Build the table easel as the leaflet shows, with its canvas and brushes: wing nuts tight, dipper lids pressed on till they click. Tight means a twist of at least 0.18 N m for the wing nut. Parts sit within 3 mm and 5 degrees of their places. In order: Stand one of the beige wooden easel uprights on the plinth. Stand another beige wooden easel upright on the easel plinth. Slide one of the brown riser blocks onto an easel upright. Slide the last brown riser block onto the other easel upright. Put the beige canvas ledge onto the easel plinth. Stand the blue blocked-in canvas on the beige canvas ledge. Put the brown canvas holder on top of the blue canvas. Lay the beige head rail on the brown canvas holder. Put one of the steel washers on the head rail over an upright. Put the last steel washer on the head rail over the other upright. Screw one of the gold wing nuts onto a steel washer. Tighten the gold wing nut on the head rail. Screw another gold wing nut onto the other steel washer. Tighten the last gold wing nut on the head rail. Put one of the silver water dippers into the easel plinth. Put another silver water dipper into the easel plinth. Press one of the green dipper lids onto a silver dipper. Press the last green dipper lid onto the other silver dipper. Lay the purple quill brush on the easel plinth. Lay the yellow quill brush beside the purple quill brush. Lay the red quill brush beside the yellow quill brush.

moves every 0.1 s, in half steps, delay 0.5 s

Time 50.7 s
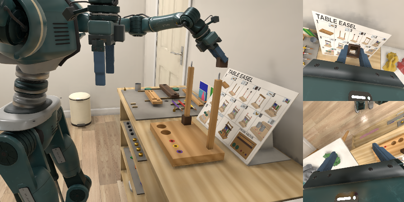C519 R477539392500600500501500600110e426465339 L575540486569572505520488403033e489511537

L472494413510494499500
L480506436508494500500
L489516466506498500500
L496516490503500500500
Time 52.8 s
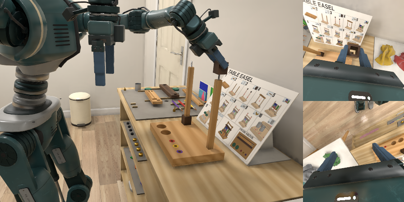C519 R477538392500600500501500600110e426465339 L562539447568571518525500403033e491507504

L500512500
L500512500
L500510500
L500510500
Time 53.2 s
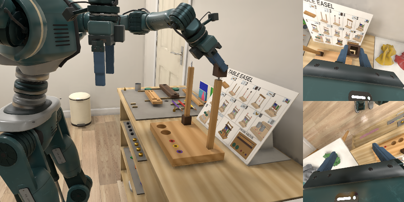C519 R477538392500600500501500600110e426465339 L562541447568572517524500403033e491508504

L500510500
L500510500
L500510500
L500510500
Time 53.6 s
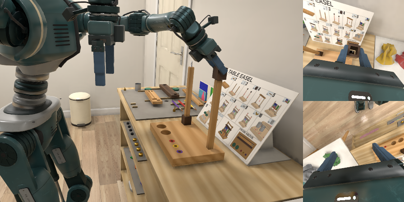C519 R477538392500600500501500600110e426465339 L562543446568572517524500403033e491509504

hold
hold
hold
L499522499
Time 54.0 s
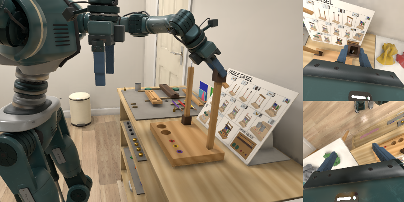C519 R477538392500600500501500600110e426465339 L562545447568572517524500403033e491511504

L500544500
L500560500
L499564501
L499568501
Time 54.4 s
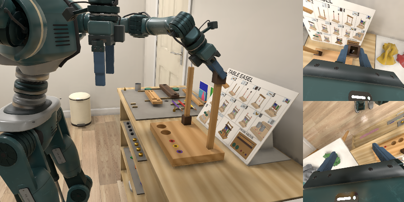C519 R477538392500600500501500600110e426465339 L562546447568572517524500403033e491511504

L500568500
L500568497
L500568500
L500568500
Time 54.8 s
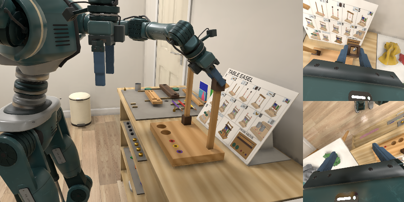C519 R477538392500600500501500600110e426465339 L562556447567572517524500403033e490517504

L500568500
L499568499
L499568499e490524484
L497568500e490520481
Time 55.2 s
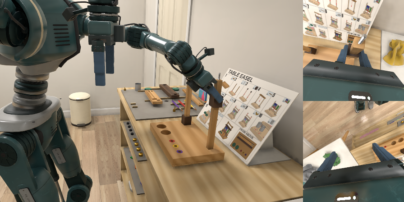C519 R477538392500600500501500600110e426465339 L562571446567572517524500403033e489524503

L500566500e488522479
L500568500
L499566499
L497554500
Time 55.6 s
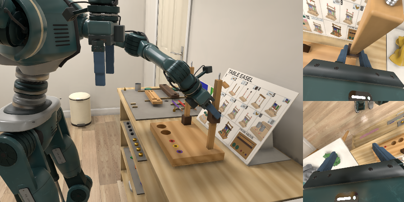C519 R477538392500600500501500600110e426465339 L562588446567572517524500403033e487531500

L500540500
L500528500
L500518500
hold
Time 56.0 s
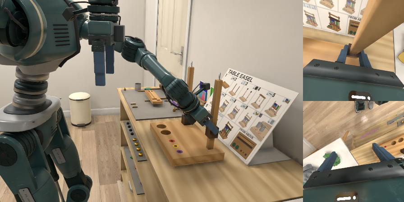C519 R477538392500600500501500600110e426465339 L562601446567572517524500403033e484537495

L500502500
L500502500500500500500
hold
L500502500500500500540
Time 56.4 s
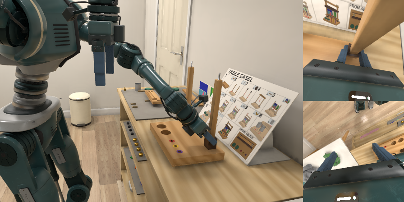C519 R477538392500600500501500600110e426465339 L562609446567572517524500403033e481540491

L500502500500500500540
L500502500500500500540
hold
hold
hold
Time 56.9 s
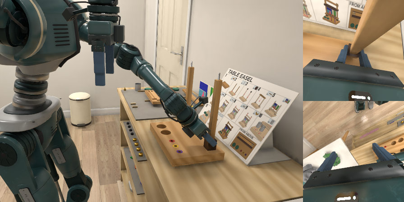C519 R477538392500600500501500600110e426465339 L562609446568572517524500403038e481540491

hold
hold
L497496500
L482482495
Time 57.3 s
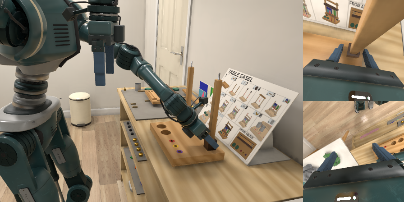C519 R477538392500600500501500600110e426465339 L562609446568572517524500403073e481541491

L466466491
L454452489
L447444488499500504500
L437442489492500524500
L429440496488502545500
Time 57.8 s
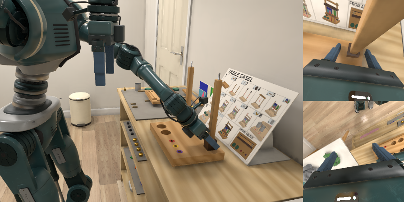C519 R477538392500600500501500600110e426465339 L561609446568572517524500403074e482540493

L428436508485504556500
L430434525485506556500
L438436551486508549500
L450438573489508541500
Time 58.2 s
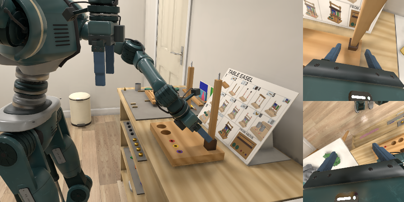C519 R477538392500600500501500600110e426465339 L549596443563576515524499403074e486534502

L466446591492510532500
L477456603495510524500
L485466611497510517500
L489474616498512513500
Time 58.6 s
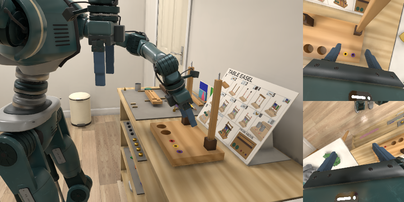C519 R477538392500600500501500600110e426465339 L534582449531595504520497402074e489527517

L492482616498514510500
L493488617498516510500
L496498617500518508500
L499508617501520507500
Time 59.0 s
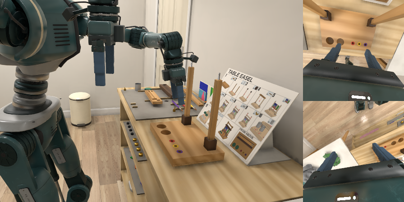C519 R477538392500600500501500600110e426465339 L529573467515599498514496401074e487524538

L500516616501524504500
L500520616500526503500
L498526616501528501500
L493530614500530500500
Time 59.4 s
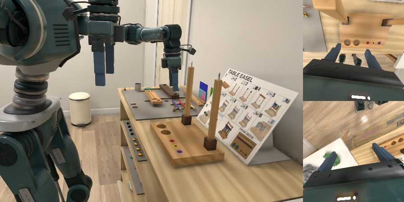C519 R477538392500600500501500600110e426465339 L527569492508600496503495400074e478522558

L489530613501532499500
L485530611501536499500
L481532610501538499500
L479534611503538500500
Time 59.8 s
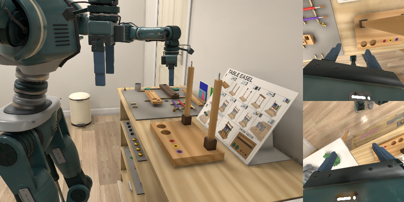C519 R477538392500600500501500600110e426465339 L527574520504600495483496402074e467522571

L477534611503540500500
L474534608501542499500
L471536608501542499500
L471536605501542499500
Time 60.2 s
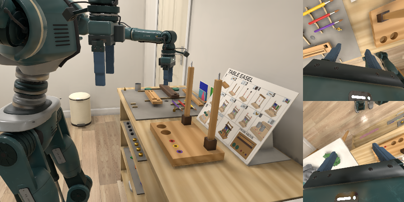C519 R477538392500600500501500600110e426465339 L524581544504600494458496409074e454522581

L471536600501542499500
L471536597500542497500
L473538593500542497500
L474540589501542499500
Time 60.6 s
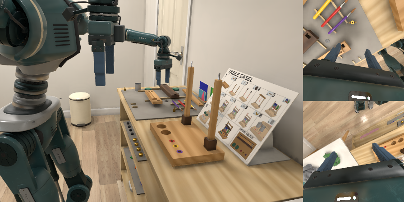C519 R477538392500600500501500600110e426465339 L519587565503600494436497423074e444521586

L477544580503542497500
L482548568503540497500e507510496
L489546544501532499500e511510492
L495536521501522499500
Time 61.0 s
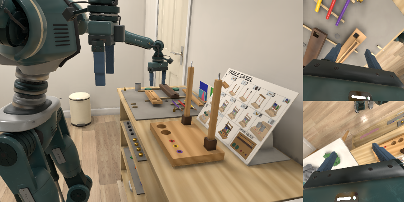C519 R477538392500600500501500600110e426465339 L513595587502600494415499447074e439522588

L497522508500512500500
hold
hold
hold
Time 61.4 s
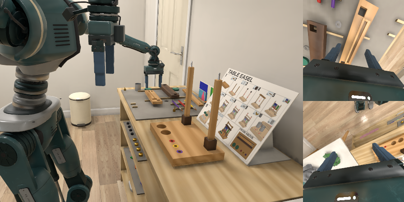C519 R477538392500600500501500600110e426465339 L509606604503600494403501476074e440524587

L501514499501500499500
L503530497
L503540497
L503540500
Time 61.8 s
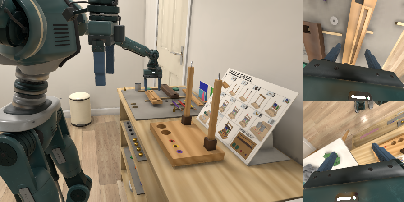C519 R477538392500600500501500600110e426465339 L508609605502600494402501481074e441525587

L500532500
L500522500
hold
L500504500
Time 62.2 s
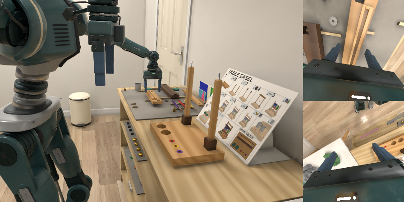C519 R477538392500600500501500600110e426465339 L509613604503600494402502481074e443528585

hold
hold
L500498500500500500460
L500498500500500500460
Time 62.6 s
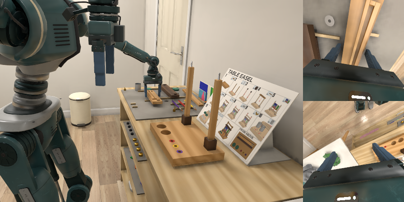C519 R477538392500600500501500600110e426465339 L509619604503600494402502481074e444530584

L500500500500500500460
L500500500500500500460
L500500500500500500490
L500500500500500500490
L500496500500500500490
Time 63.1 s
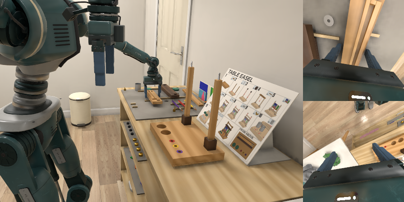C519 R477538392500600500501500600110e426465339 L509619604503600494402502481064e444530584

L500474500
L501446499
L502432484
L505430465500498500500
L510428444501498501500
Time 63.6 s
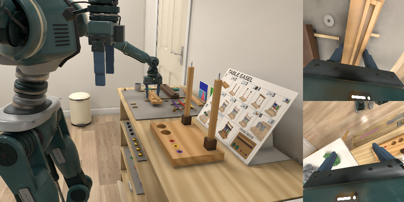C519 R477538392500600500501500600110e426465339 L509619604503600494402501481057e444530584

L510426427
L512428417
L513430413500498500500
L515432411
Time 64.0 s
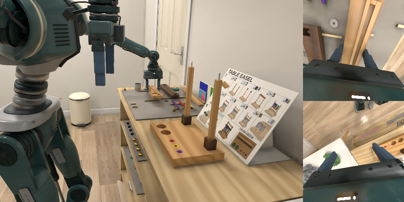C519 R477538392500600500501500600110e426465339 L509607601503600495402502481057e439524587

L515434411
L515436411499500501500
L515436411500498503500
L519434410
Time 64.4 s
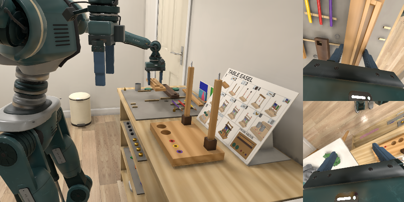C519 R477538392500600500501500600110e426465339 L512589581503600496402502479057e437519589

L519436410e546492481
L519438410500500500500e549486478
L519436410
L520436411501498501500
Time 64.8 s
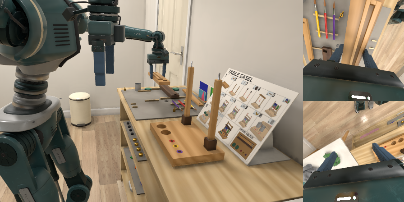C519 R477538392500600500501500600110e426465339 L515577565502600496402501479057e441518588

L523436411
L524438410
L524442410500498500500
L529444409
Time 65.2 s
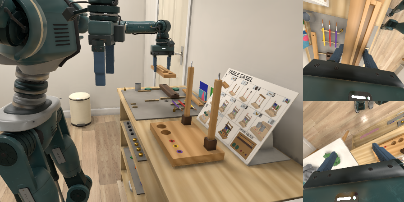C519 R477538392500600500501500600110e426465339 L519562543501600497402501478057e452516583

Re500502500 L533448407e564464433
L539456405501500501500e561454425
L542462405e555448419
L546468403501498499500e550454413
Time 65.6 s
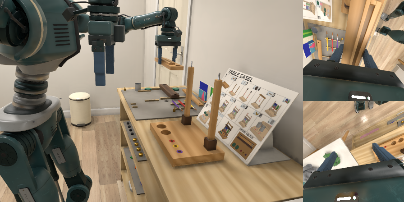C519 R477538392500600500501500600110e426465339 L524549524501600498403500476057e466513573

L551474406e546466406
L556486405
L557494406500498500500
L554504415
